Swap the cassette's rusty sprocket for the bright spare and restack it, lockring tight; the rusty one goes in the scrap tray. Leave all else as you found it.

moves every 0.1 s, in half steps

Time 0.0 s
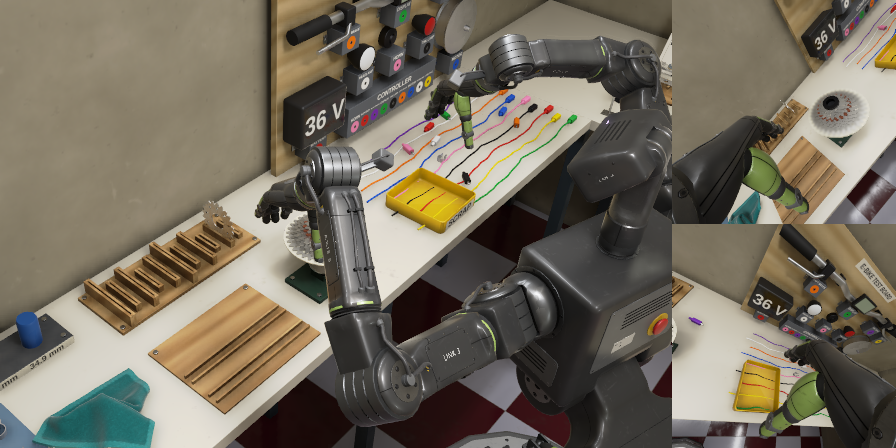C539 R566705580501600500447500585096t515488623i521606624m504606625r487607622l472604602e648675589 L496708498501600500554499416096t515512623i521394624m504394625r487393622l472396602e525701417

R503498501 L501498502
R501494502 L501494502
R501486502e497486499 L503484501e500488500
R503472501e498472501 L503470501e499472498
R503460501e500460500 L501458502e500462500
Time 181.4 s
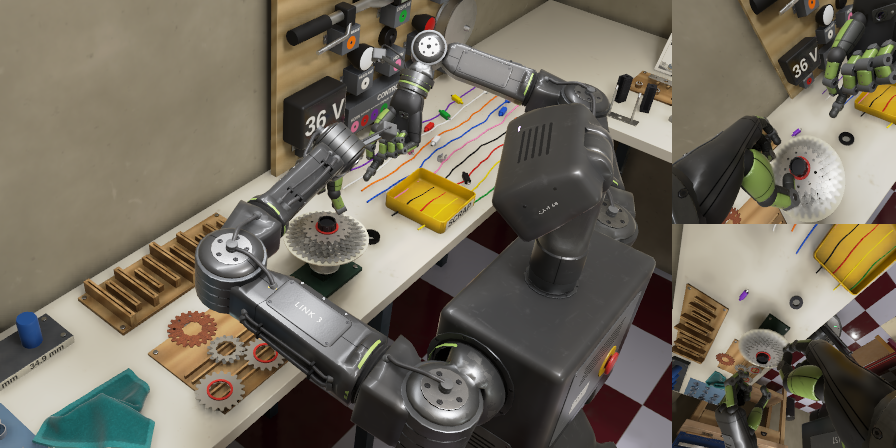C539 R526706557439520424523597508000t533578595i528610622m505541564r490537559l478537554e619683560 L508721537516598508551499414030t516484607i516423608m506456574r490460566l479461559e475679444

hold
hold
Lt504498501i500497501m500500501
Lt527485504i500481506m499501515r500501505l500501501
Lt546465497i502461505m497471545r499491534l499500516
Lt547446483i508447492m497418543r494449553l492480540
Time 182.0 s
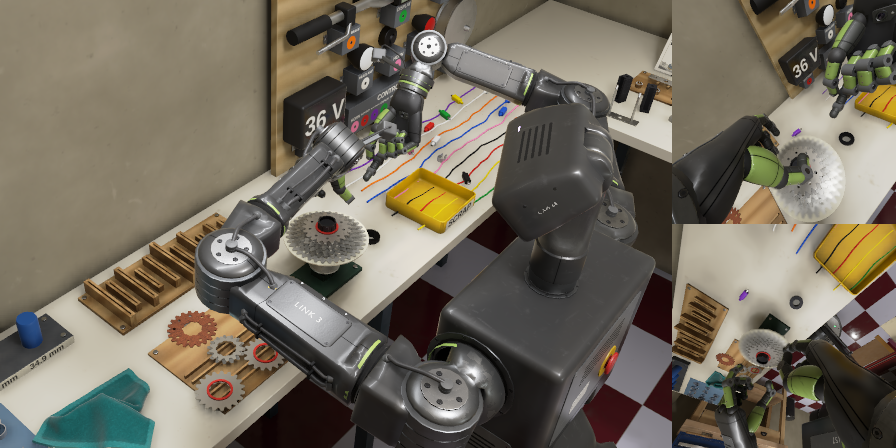C539 R526706557439520424523597508000t533578595i528610622m505541564r490537559l478537554e619683560 L508721537516598509551499414029t555461609i517391615m504443612r489458591l478462571e475679444

Lt524438469i508458484m499399511r493405529l483436536
Lt496446468i508480488m501428484r494414498l481421507
Lt487468480i505493493l488446488
Lt490488494i503499499m501495496r500488491l497482489
Lt497504507i502506506m500520512r501507505
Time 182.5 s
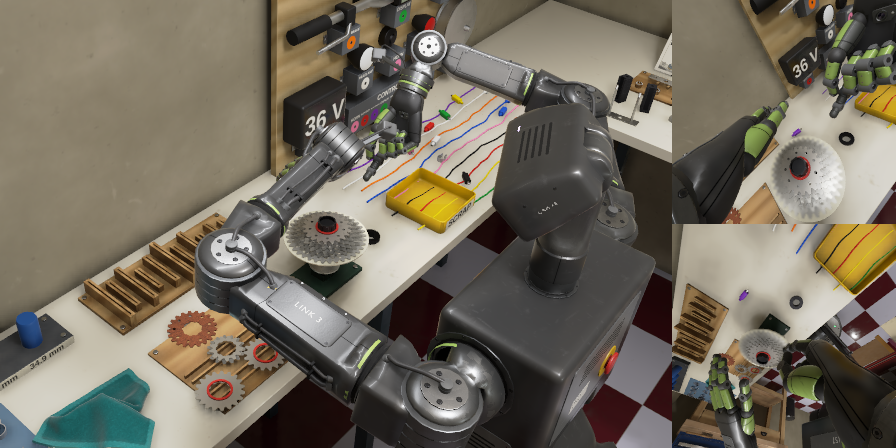C539 R526706557439520424523597508000t533578595i528610622m505541564r490537559l478537554e619683560 L508721537516598508551499414028t562399574i527359599m504352608r483362604l459383591e475679444

Lt491512515i502516514m500576514r503549517l502519510
Lt482517517i502521516m501602475r506591493l512562507
Lt475517513i501522514m501574441r506584452l518576473
Lt481509504r504543440l514552455
Lt490503498m500502477l507514462
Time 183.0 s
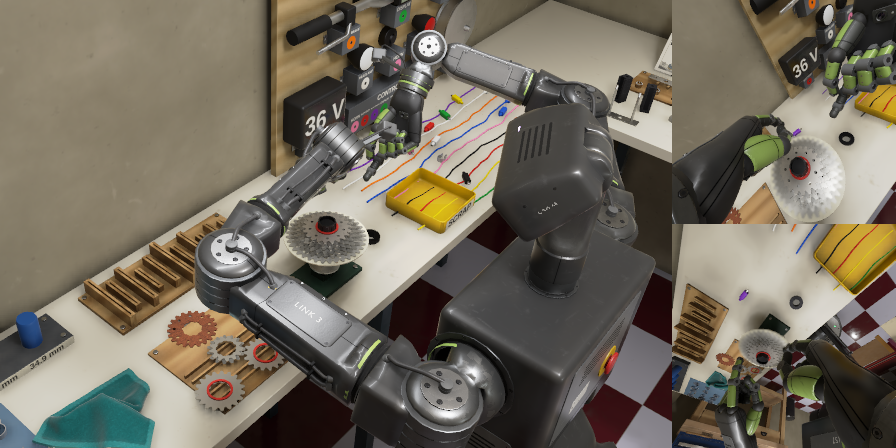C539 R526706557439520424523597508000t533578595i528610622m505541564r490537559l478537554e619683560 L508721537516598508551499414000t536419595i529387620m505460570r490463571l476463572e475679444

Lt497502500i500504502m500500494l503500486
Lt500503501i500502501m500500497r500500497l501499495
R497498490 L495498491498498496500l500499496
R489498479 L490496481497492490500l500500498
R480500465 L481494467496484484500t499501500l500500499
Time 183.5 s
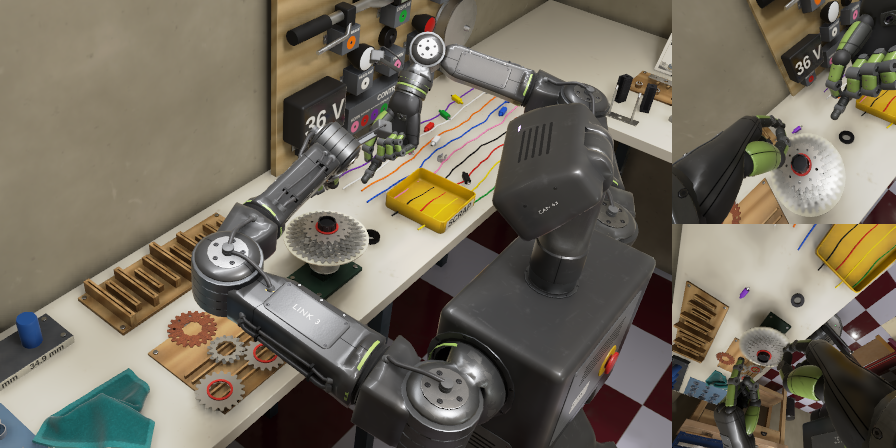C539 R525706555439520424523597508000t533578595i528610622m505541564r490537559l478537554e619683560 L507721536519598508553497415000t533422594i529390621m505460564r490463559l478462555e474680443

R474500455 L475494457496478479500
R471500450 L470494452494476476500
R471500450 L470494452492476477500e478504462
R471502450 L472494451492476477500e479502459
R471502450 L471494450493476474500e479504455
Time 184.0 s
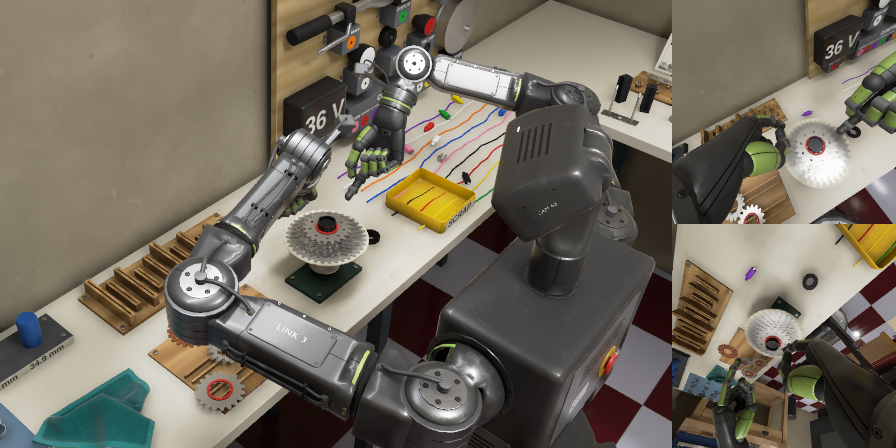C539 R516707542439520424523597508000t533578595i528610622m505541564r490537559l478537554e615683561 L499719523539591509569477432000t532422594i529390621m505460564r490463559l478462555e468681432

R470500448 L471494450493476474500e480510457
R470500448 L471494450491476475500e481508456
R470500448 L470494450491476475500e482510453
R471502450 L471496450494476476500
R471500450 L471494450494476476500
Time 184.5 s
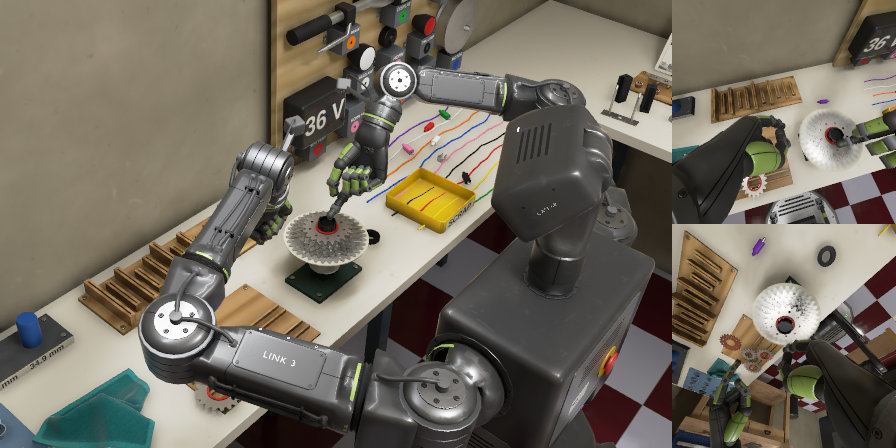C539 R508708528439520424523597508000t533578595i528610622m505541564r490537559l478537554e608682561 L492718510557581516575456451000t532422594i529390621m505460564r490463559l478462555e462684418

R470502448 L471496450491476475500
R470500448e470492498 L471496450491476475500
R471500450e464490496 L471496450493476474500
R471500450e461492495 L471494450493476474500
R471502450e463492494 L473496449491474475500
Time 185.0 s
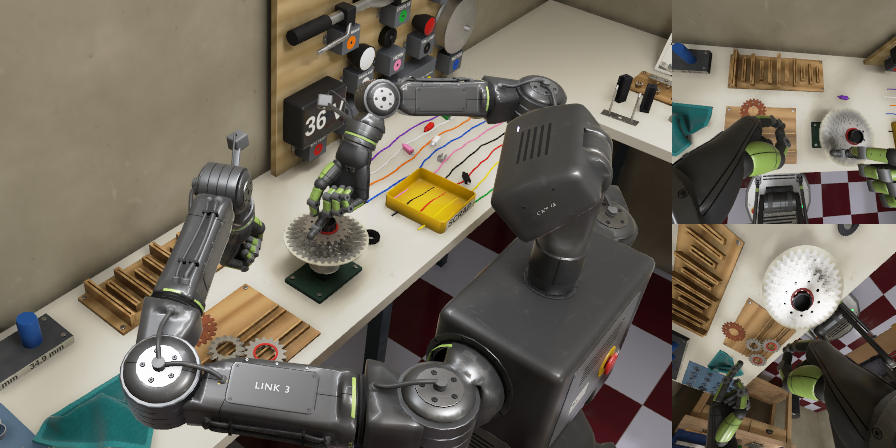C539 R499709514439521424523597508000t533578595i528610622m505541564r490537559l478537554e599680560 L485716497570566526571435472000t532422594i529390621m505460564r490463559l478462555e460687404

R471500450 L474496450492476477500
R471500450 L474496450494476476500
R472500451 L474494450493476474500
R472502451 L474496450491476475500
R471502450498500501500 L474496450492476477500
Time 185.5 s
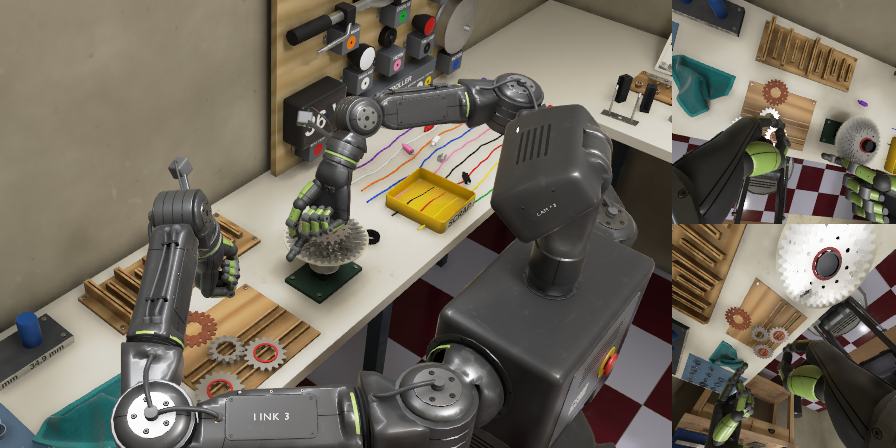C539 R491710501439521424523597508000t533578595i528610622m505541564r490537559l478537554e588678558 L477715484576551540558419493000t532422594i529390621m505460564r490463559l478462555e460690390

R472502451 L476496449494476476500
R472500451 L476496449493476474500
R472500451 L477494451493476474500
R472500451e455484478 L477496451492476477500e509498452
R473502453e457486478 L477496451492476477500
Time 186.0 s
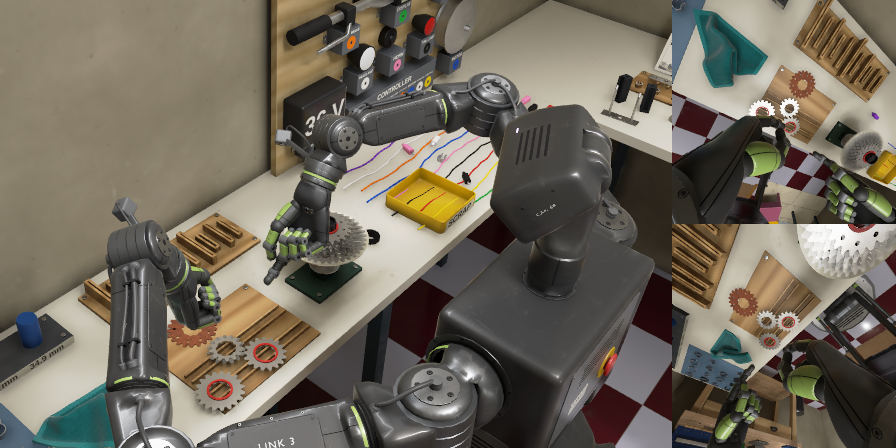C539 R482710487439520423523597508000t533578595i528610622m505541564r490537559l478537554e576676553 L470714471575536555537408510000t532422594i529390621m505460564r490463559l478462555e463692376

R473502453 L477494451493476474500
R473502453 L479496450493476474500
R473514453 L478508453492476477500
R473532453 L479528455492476477500
R479556459 L484552461493480479500
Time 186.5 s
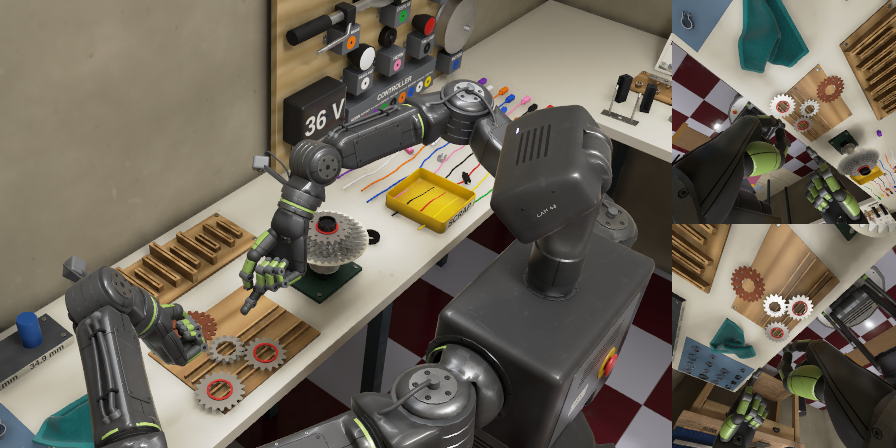C539 R474716474439520423523597508000t533578595i528610622m505541564r490537559l478537554e565676546 L463717458567523570511403522000t532422594i529390621m505460564r490463559l478462555e467693363

R487580471 L490576472497486486500
R494594485e477546490 L494592485498492492500
R498596496e486548494 L499596494498496496500
R502584499e491542496 L502586499
R504566500 L503566501
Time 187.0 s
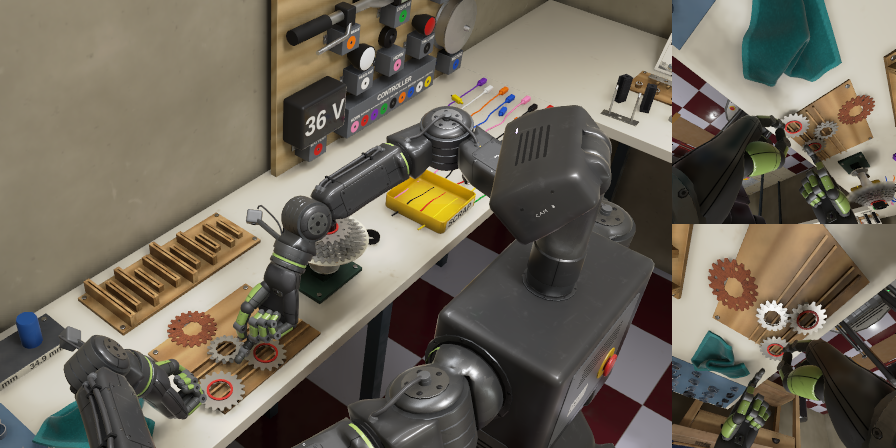C539 R472741471439520423522597508000t533578595i528610622m505541564r490537559l478537554e559688544 L461741455565520573504403523000t532422594i529390621m505460564r490463559l478462555e470699359

R504536500 L503536501
R504516500 L504514500
hold
L502498499
hold
hold
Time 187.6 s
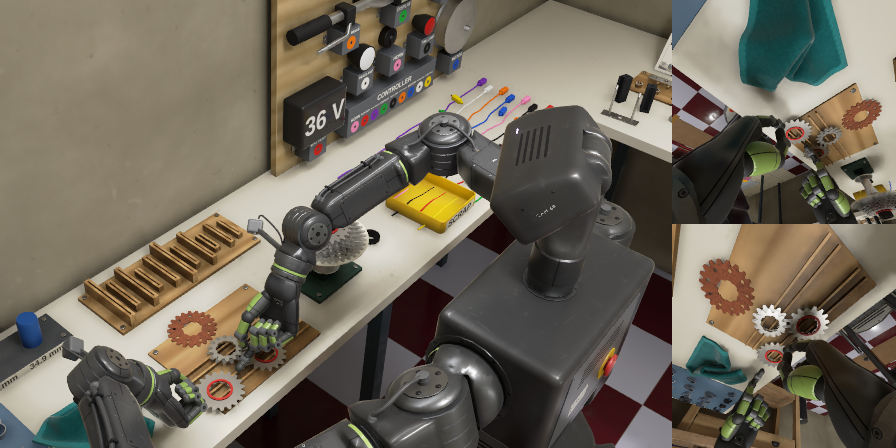C539 R472744471439520424523597508000t533578595i528610622m505541564r490537559l478537554e559691544 L461745455565520574504403523000t532422594i529390621m505460564r490463559l478462555e470700359

hold
R504496503 L504496503
hold
L504498503
R503498501
hold
R503500501
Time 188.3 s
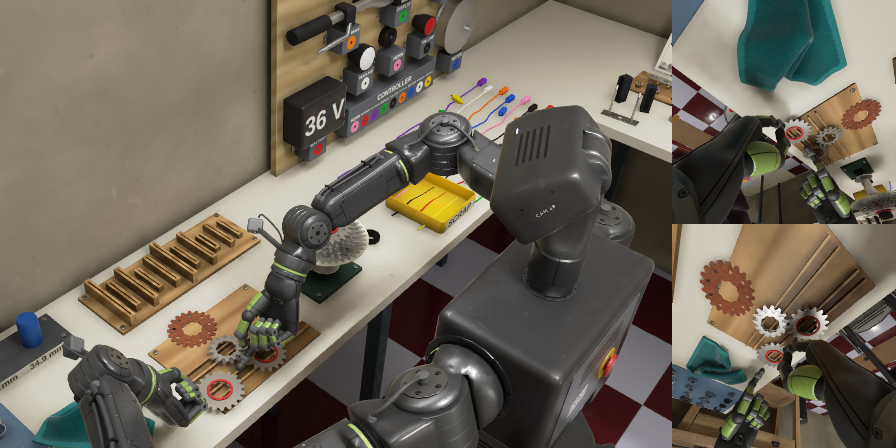C539 R472744471439520424522597508000t533578595i528610622m505541564r490537559l478537554e559691544 L462745455565520574504403523000t532422594i529390621m505460564r490463559l478462555e470700359

R504506500 L504506500
R504512500 L504512500
R503512501 L504512500
R502510499 L503510501
R501504497 L506504503
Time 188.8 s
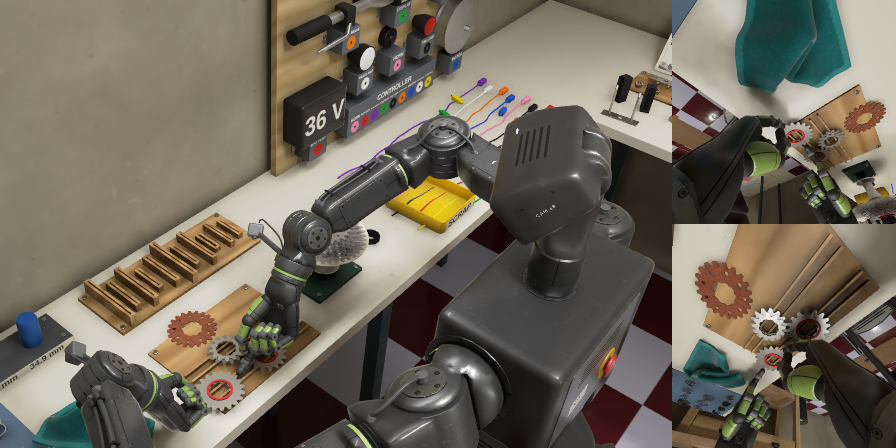C539 R473747471439520424523597508000t533578595i528610622m505541564r490537559l478537554e559693544 L462748455565520574504403523000t532422594i529390621m505460564r490463559l478462555e470701360

R500500496 L507500505
R497498495i501501499 L507498505
R496498493 L508496507
R498496492i501500500 L508496507
R499496494498500501500i500499500 L508496507i500502501
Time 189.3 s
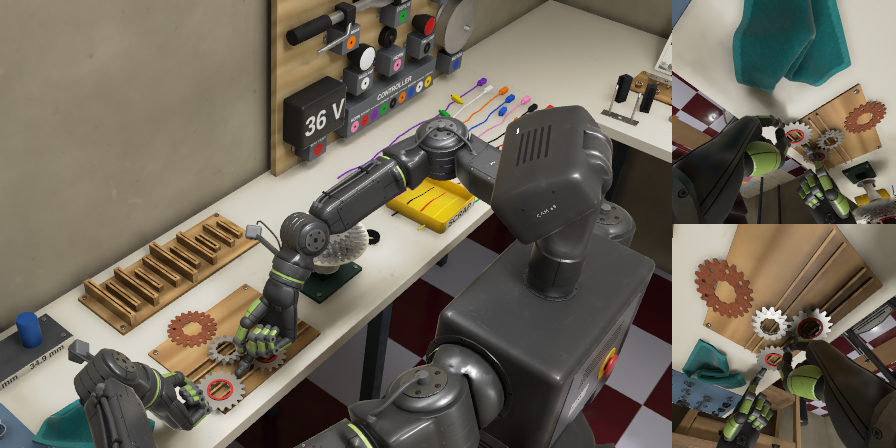C539 R472747471439521424523597509000t533578595i529612621m505541564r490537559l478537554e558693543 L463748456564521574504403524000t532422594i529388621m505460564r490463559l478462555e470701360

R500494496i500498501 L507494505
R500490496i500497501 L506490503
R501488497 L506486503i499504501
R504486498 L505486502
Ri499496501
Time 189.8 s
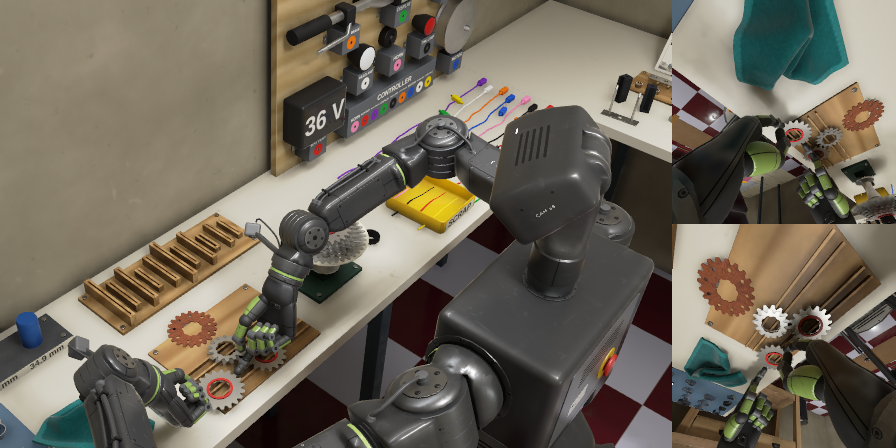C539 R471746470439521424523597508000t533578595i529612621m505541564r490537559l478537554e558692543 L463747456564521574504403524000t532422594i529388621m505460564r490463559l478462555e470701360

Li500504502
R501496497i499496502
L504496503
Li500505502
hold
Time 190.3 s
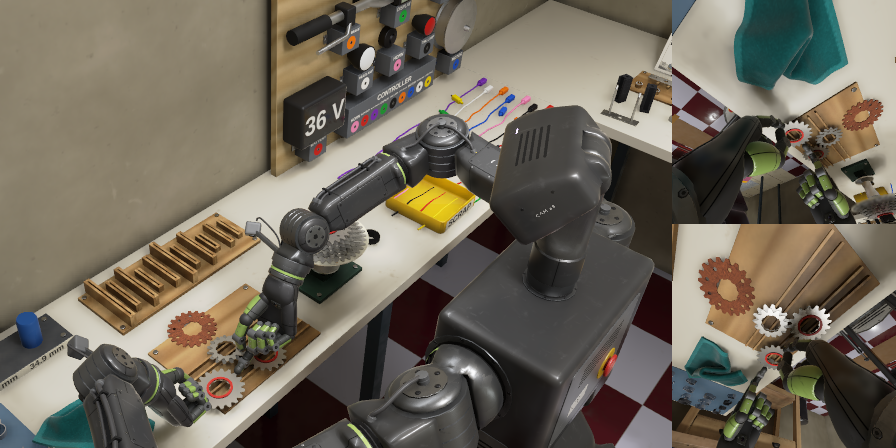C539 R472745470439521424523597508000t533578595i529611621m505541564r490537559l478537554e558692543 L463746456564521574504403524000t532422594i529389621m505460564r490463559l478462555e470701360

R501494497i499495502 L506494503
R501486497 L506486503
R501474497 L505474502
R503458496i500495501 L505458502
R503446496 L505446502e499482498
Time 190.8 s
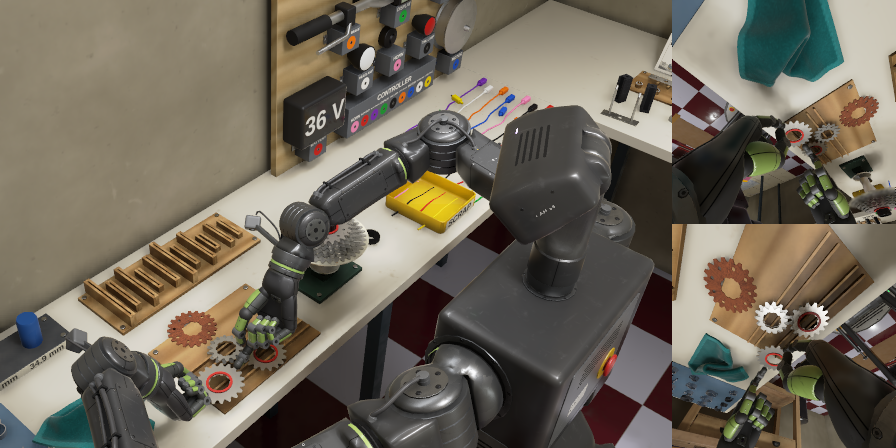C539 R472741470439521424523597508000t533578595i529610621m505541564r490537559l478537554e558689543 L463741456564521574504403524000t532422594i529389621m505460564r490463559l478462555e470700359

R501436497i500495501 L506436503e496478502
R502432499 L506432503i499505501
R504430500e504466500 L509430504
R506426503i499495502e507462501 L512428510
R512432514 L517432520502500499500
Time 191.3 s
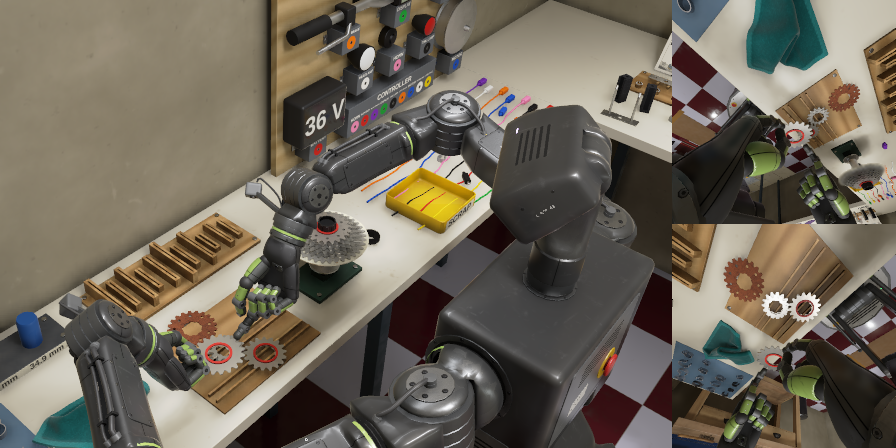C539 R472723471439521424523597508000t533578595i529609621m505541564r490537559l478537554e560679544 L463724457564522574504403524000t532422594i528390621m505460564r490463559l478462555e469694360

R517438527499498503500 L521438532i500505501
R523450540i499497501 L529448543i500505502
R530462548496496502500 L535460554502498499500i500506502
R532476553i500498501 L538476559
R534486557498496501500 L539486561504498498500i500505502
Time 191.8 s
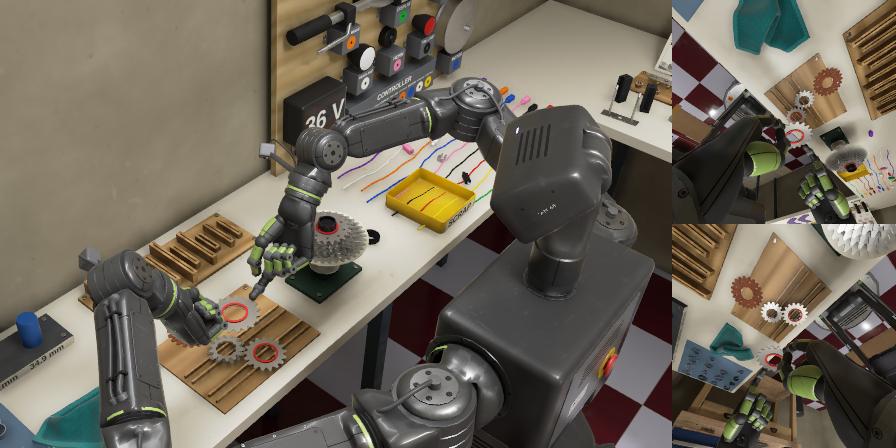C539 R478712483440521423523597508000t533578595i528610621m505541564r490537559l478537554e570677550 L469713468563522574505403525000t532422594i529391621m505460564r490463559l478462555e465692368

R534492557 L539492561504498498500
R534494557e546510523 L539494561
R534496557499496503500e544506520 L541496562502498499500i500503501
R534496557 L541498562
R534496557 L540496563502498499500i499503501
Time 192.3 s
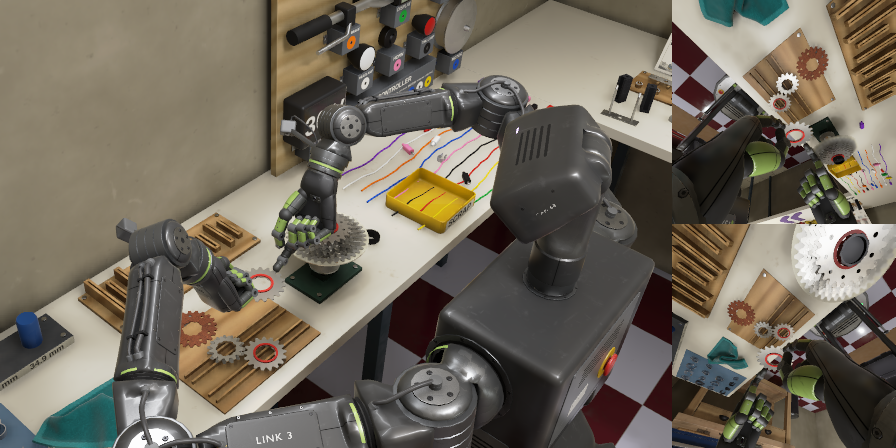C539 R486712497442521422523597510000t533578595i529611621m505541564r490537559l478537554e583679556 L478713483562522576504403525000t532422594i529391622m505460564r490463559l478462555e461693381

R534498557498498501500 L540496563502496499500i499503501
R535498558498496501500i499495502 L540496563
R535496558 L539496561504498498500i500503501e495496555
R534496557498496501500 L539498561504498498500e497492554
R534496557 L539496561502498499500
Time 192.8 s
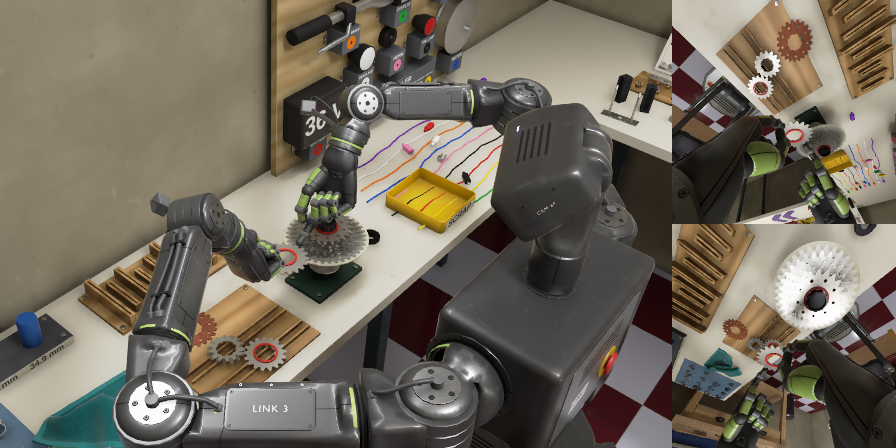C539 R497711515444522420523597510000t533578595i529610621m505541564r490537559l478537554e594682559 L488712501560521577503403524000t532422594i529390621m505460564r490463559l478462555e459691395

R534498557 L539496561502496499500
R534496557498498501500 L539496561
R533496555496496502500 L538498559502498499500i500504502
R533498555 L536498560502498499500
R533498555499496503500e522502502 L536496560502496499500i500505502
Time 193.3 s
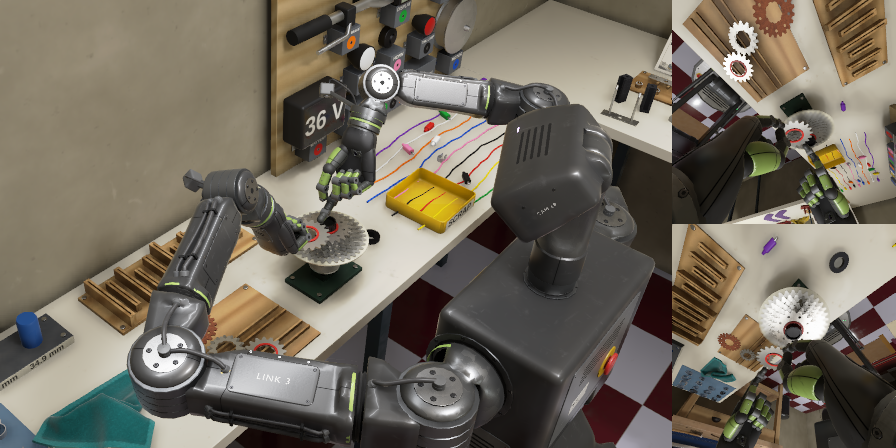C539 R506711532445521419522597510000t533578595i529610622m505541564r490537559l478537554e603684561 L497713517558522578503403525000t532422594i529389621m505460564r490463559l478462555e461690412

R532496553i500496501e519498501 L537496557
R528498544498498501500 L532500549
R525504534 L529504539
R518506522 L521506527
R513506511 L516506517i499505502
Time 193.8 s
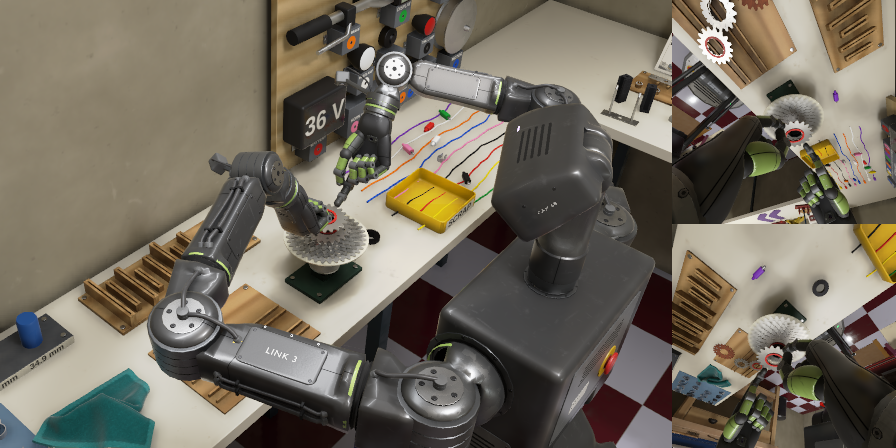C539 R513712544446521418522597510000t533578595i529610621m505541564r490537559l478537554e607685561 L505714530557522579502403525000t532422594i529389621m505460564r490463559l478462555e464689424

R505504502 L509504509
hold
Ri499495501 Li500505501
hold
Li500506501
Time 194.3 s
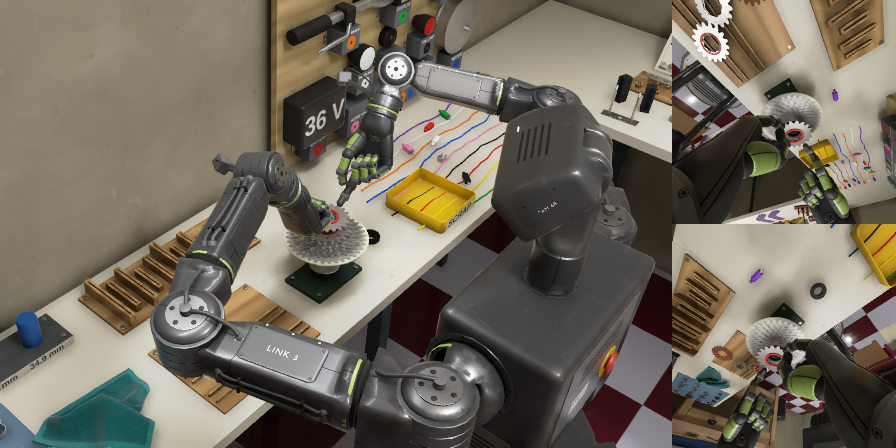C539 R514713545446521418522597510000t533578595i529610621m505541564r490537559l478537554e608685561 L505715531557522579502403525000t532422594i529390621m505460564r490463559l478462555e465689426

R498496492500500500500 L501498497505500497500
R496498488504500498500i499495502 L497500495507500496500
R495498487504500498500 L496500493507500496500i499506502
R495498487504500498500 L496500493507502496500i499506502
R495498487505500497500i499494502 L497504495510502493500
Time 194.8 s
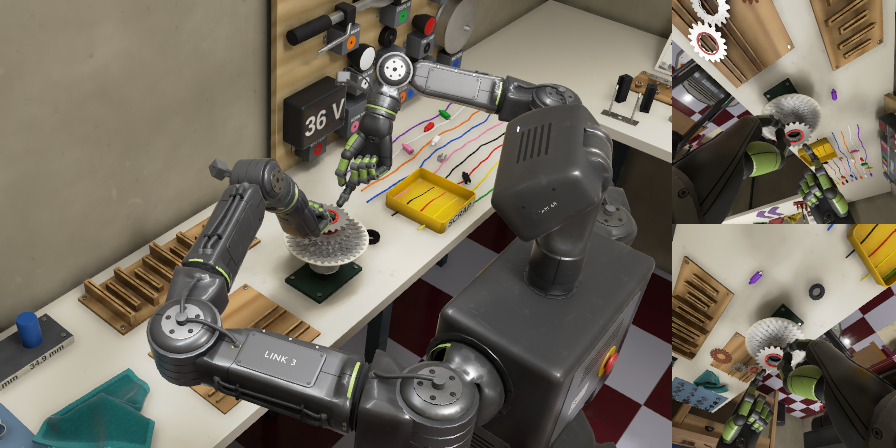C539 R514714545446524419524596513000t533578595i529609621m505541564r490537559l478537554e607684561 L505715530557519580501403522000t532422594i529391621m505460564r490463559l478462555e464691423

R493498486507500496500i499495502 L499508494511500492500i500506502
R493498486506500495500 L499508494511500494500i500505502
R495500487504498495500 L500504496509500495500
R497500490 L502502499i500504502
R499500494 L504500503i500503502
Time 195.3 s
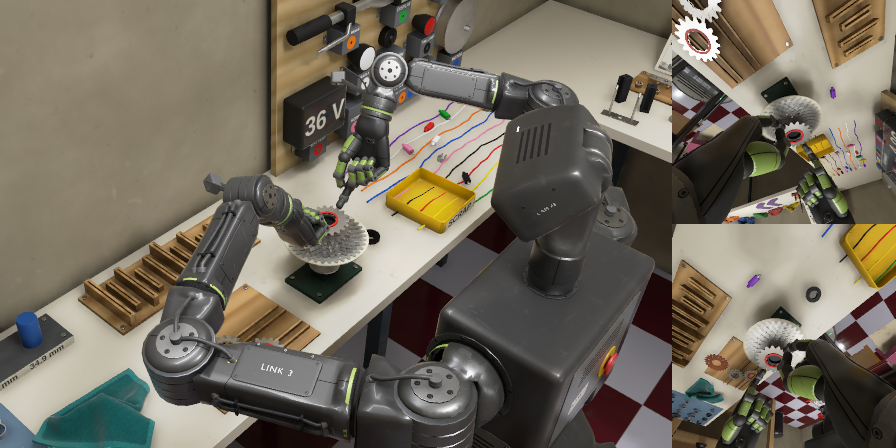C539 R513715543448532421529594519000t533578595i528610621m505541564r490537559l478537554e605683561 L504717529558511581496401516000t532422594i529391622m505460564r490463559l478462555e463696420

R502500495 L506498503
R503500496 L506498503
R502500499496500505500i500495502 L506498503500502500500i500503501
R502500499494500505500 L507494505498502501500i500503501
R504502500490500507500 L508492507494500505500
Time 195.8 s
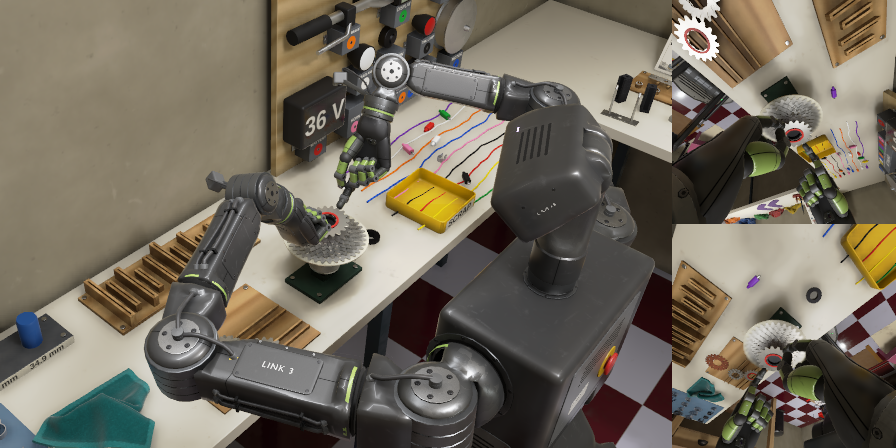C539 R513715544447530421527595518000t533578595i528609622m505541564r490537559l478537554e607684561 L505717530559513580497402518000t532422594i529388621m505460564r490463559l478462555e463695422

R504502500487500509500 L508492507492500506500
R502502499487500509500 L505494504492500506500i499505502
R500502496490500507500i500496502 L503496501496500505500
R499500494i500497501
L502496499
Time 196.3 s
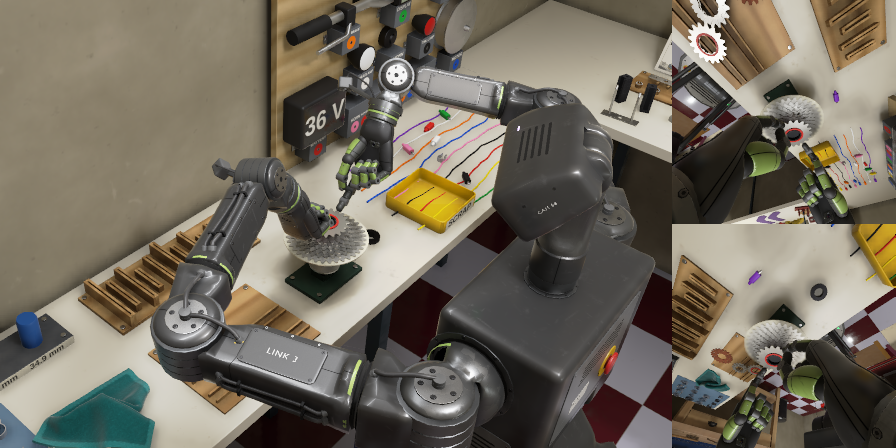C539 R514716545446521419522597510000t533578595i529610622m505541564r490537559l478537554e609687561 L505717531557522579503403525000t532422594i529388621m505460564r490463559l478462555e464691425

Li499506502
hold
hold
R499500494 L502500499i500507502
R499504494 L501504497
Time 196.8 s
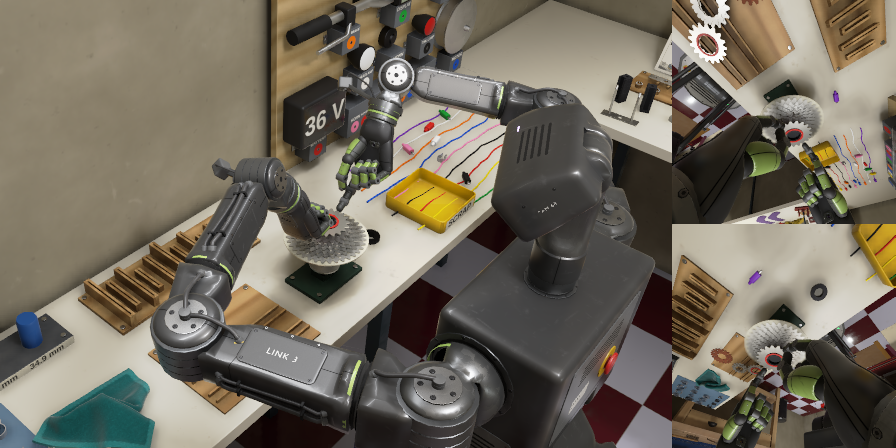C539 R514716545446521419522597510000t533578595i529610621m505541564r490537559l478537554e609687561 L505717531557522579503403525000t532422594i528389621m505460564r490463559l478462555e464691425

R499508494 L502506499i500507501
R499508494 L502506499i500506501e500504500
R500502496 L503504501e500500500
R501498497i499495502 L505502502i500507502
R502498499 L504500500
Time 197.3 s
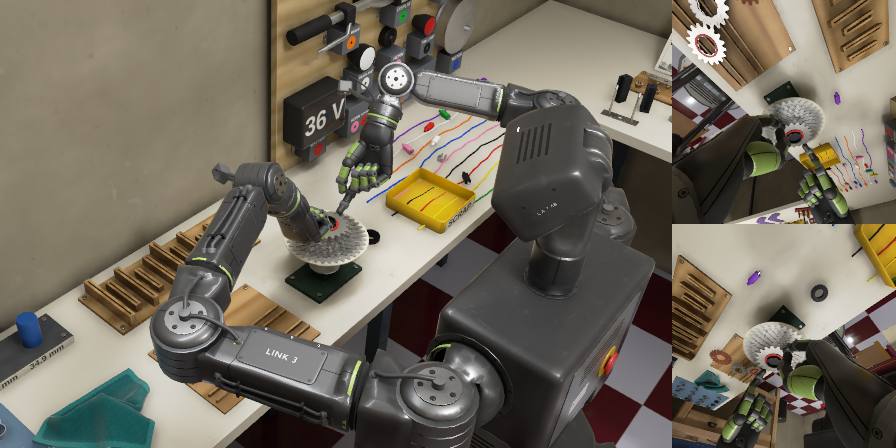C539 R514718546446521419522597510000t533578595i529609622m505541564r490537559l478537554e609688561 L505719531557522579503403525000t532422594i529392621m505460564r490463559l478462555e464691425

R504498500 L501498497
R504498500 L500498496i499506502
R505496502i500498500 L499498494
R504494503 L499494494i499504501
R503492501i500502499 L499490494i499502501
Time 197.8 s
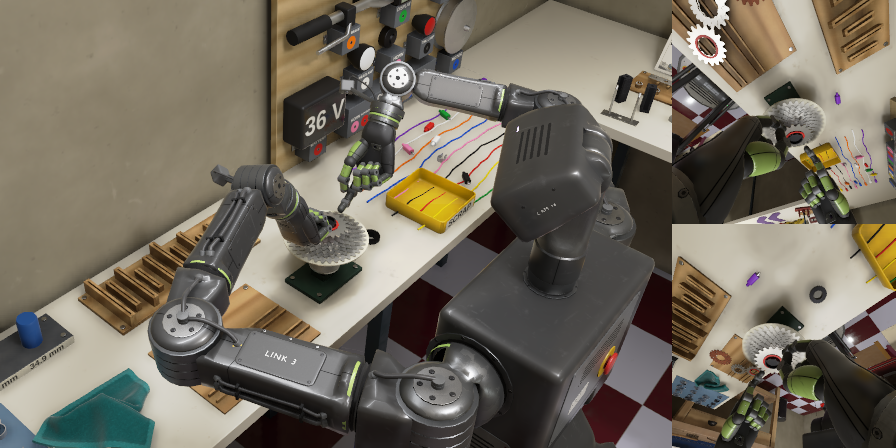C539 R515718547446520419522597510000t533578595i528605623m505541564r490537559l478537554e610688561 L505719530557521579502403524000t532422594i528396623m505460564r490463559l478462555e464692424

R501488497i500504499 L498488496i499500501
R500486496 L499488498i499500500
R500490496i500502499 L501492497i500498500
Li501495499
Li501496499
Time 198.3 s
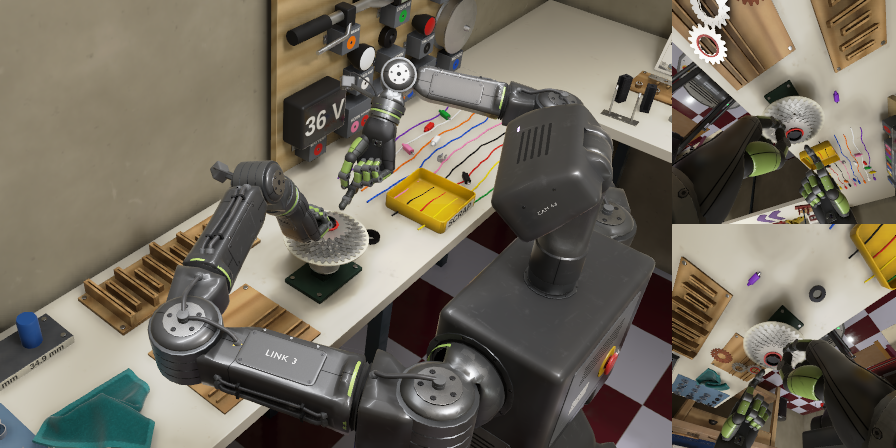C539 R515716547446520419521597510000t533578595i528609621m505541564r490537559l478537554e610687561 L505717530558521579502403524000t532422594i528391622m505460564r490463559l478462555e464691424

Li501498499
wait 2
R500498496 L500498496
R499498494 L499498494
L499498494
R500498496
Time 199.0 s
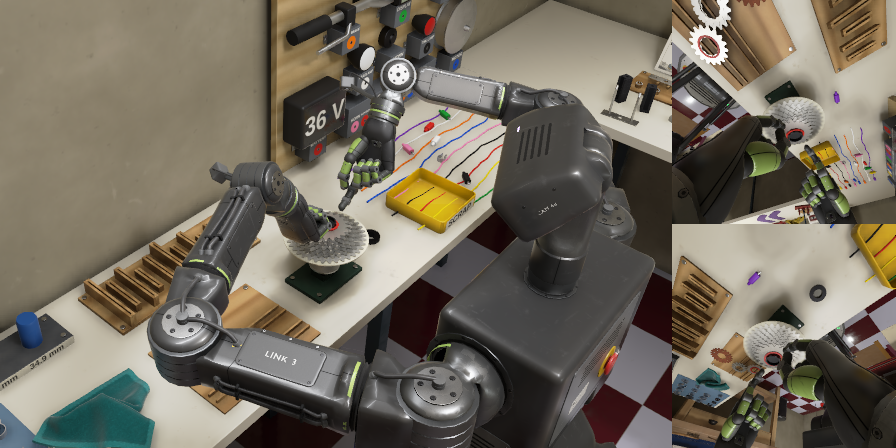C539 R515716546446520418522597510000t533578595i528609621m505541564r490537559l478537554e610687561 L505717529558521579502403524000t532422594i529390622m505460564r490463559l478462555e464691423

hold
hold
R497498490 L501494497
R491498482e493490499 L500488496
R490498481e487490500 L500486496
R491498482e491498500 L499488498
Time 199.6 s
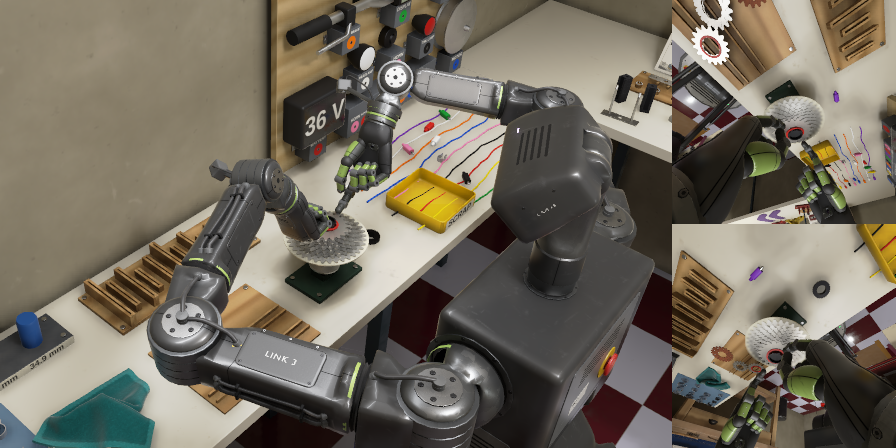C539 R513716543446520418522597510000t533578595i528609621m505541564r490537559l478537554e609686561 L504716529557521579502403524000t532422594i529390622m505460564r490463559l478462555e464691423

R494504488e489504501
R497506495 L501496497
R500504496
R499500494
R499498494
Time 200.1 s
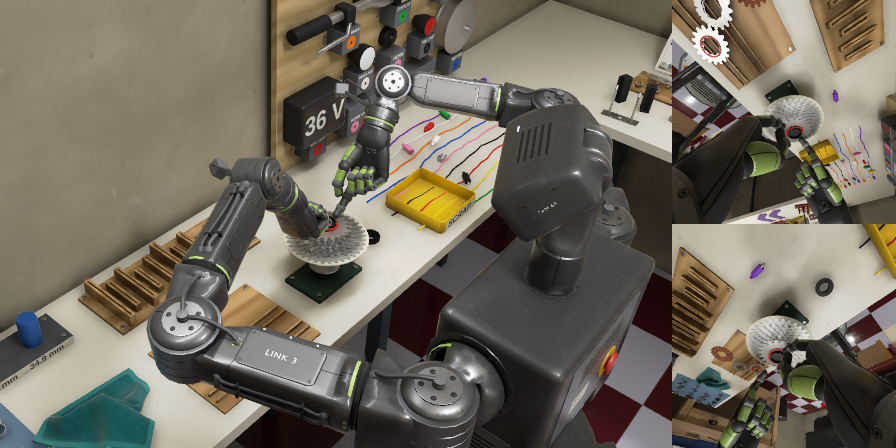C539 R512718542446520419521597510000t533578595i528609621m505541564r490537559l478537554e608687561 L504715529558521579502403524000t532422594i529390622m505460564r490463559l478462555e464690424

R499498494
hold
R498498496
R497496495
hold
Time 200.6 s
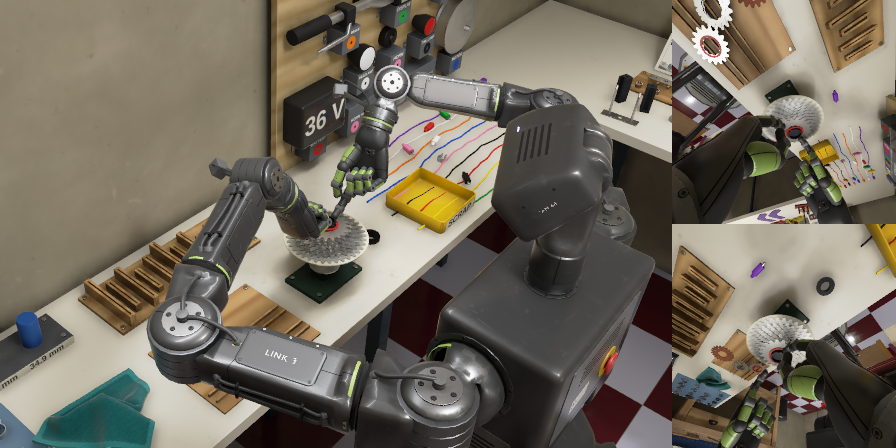C539 R512718542446520418522597510000t533578595i528610621m505541564r490537559l478537554e608687561 L504715529558521579502403524000t532422594i529390622m505460564r490463559l478462555e464690424

R503496496
R504496500
R505492504
R505490506 L501498497500502500500
R510492506500504500500 L499500498500506500500
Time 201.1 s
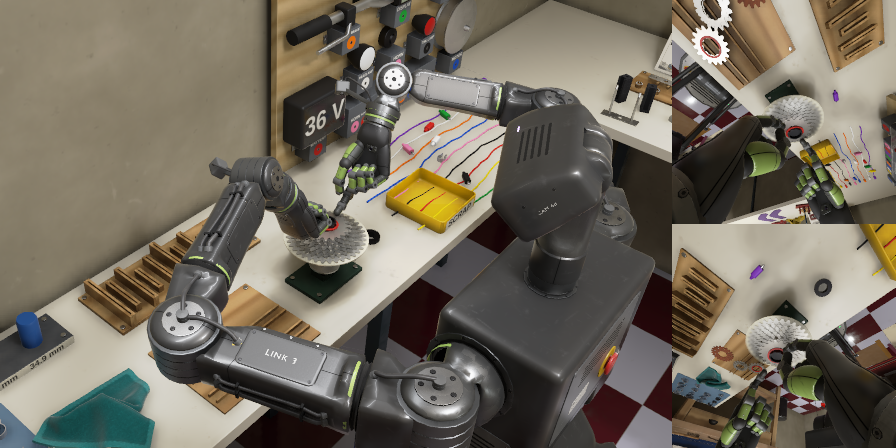C539 R513717543445520419522597509000t533578595i528610621m505541564r490537559l478537554e608686561 L504715529559521578502403524000t532422594i529390622m505460564r490463559l478462555e464690424

R513492507500510500500 L496504500500510500500
R515494508500512500500 L496506500500512500500
R515494508500510500500 L497506499500510500500
R508496503500506500500 L499504498500506500500
hold
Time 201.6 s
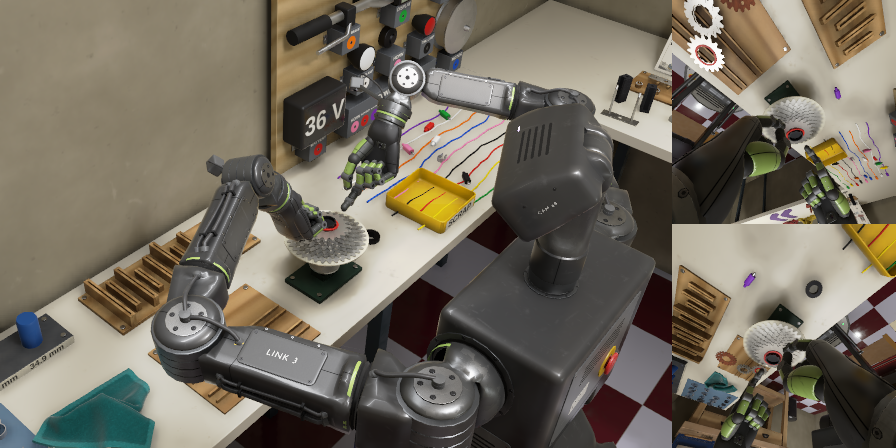C539 R516716546439520423522597507000t533578595i528610621m505541564r490537559l478537554e614686561 L504717530565521573504403524000t532422594i529390622m505460564r490463559l478462555e465692426

hold
R495498496500494500500 L502496495500494500500
R492498493500488500500 L506492495500486500500
R486498491500480500500 L508490494500480500500
R485500490500476500500 L511490492500476500500e495480487
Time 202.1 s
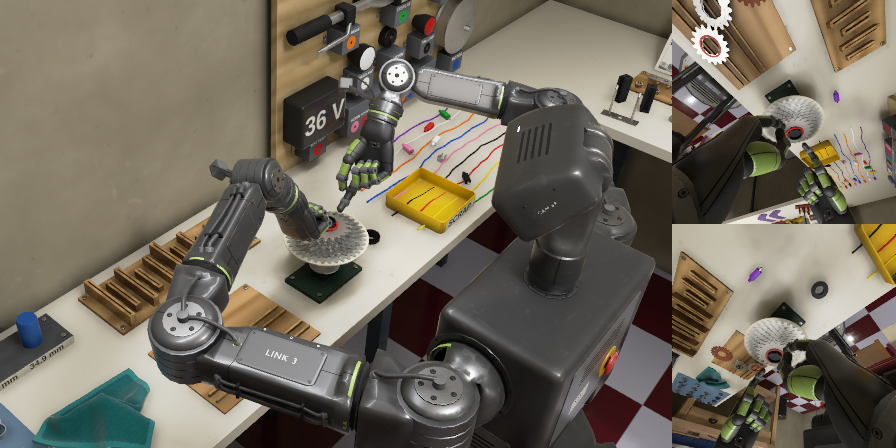C539 R514716545446520418522597509000t533578595i528610621m505541564r490537559l478537554e609686561 L505716529558521579502403524000t532422594i529390622m505460564r490463559l478462555e464691424

R486500491500478500500 L512492494500478500500e497452486
R489500492500482500500 L508494494500484500500e501434488
R495504494502490499500 L503496494500490500500e503450492
R497508495 Le502474495
R499506494
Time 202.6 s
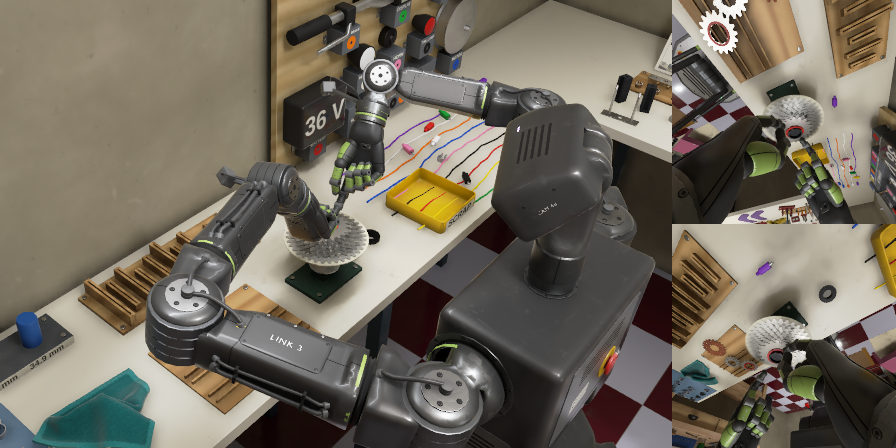C539 R512718543457520412521597512000t533578595i528610621m505541564r490537559l478537554e602687561 L506715529546521586499403524000t532422594i529390622m505460564r490463559l478462555e464679421

R499500494
R499498494
R499498494
R499498494
R499498494
